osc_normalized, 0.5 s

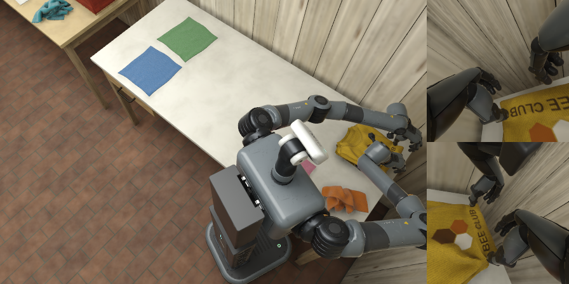R 614 -75 909, 7 -1 -100, 88 -48 7, 49, tips 17 13 123, 26 78 124, 6 78 124, -15 78 121. L 744 -37 905, 5 -5 -100, -64 77 -7, 47, tips 17 -15 124, 26 -78 125, 6 -78 125, -15 -78 121. Base. Camera -250 -219 2230, 16 41 -90, 89 -45 -4

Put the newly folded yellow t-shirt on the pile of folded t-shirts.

[-0.008, -0.005, 0.075, 0.000, 0.000, 0.000, 0.00, 0.000, 0.000, 0.000, 0.000, 0.000, 0.000, 0.000, 0.000, 0.000, 0.000, 0.000, 0.000, -0.010, -0.001, 0.071, 0.000, 0.000, 0.000, 0.01, 0.000, 0.000, 0.000, 0.000, 0.000, 0.000, 0.000, 0.000, 0.000, 0.000, 0.000, 0.000, 0.000, 0.000, 0.000]
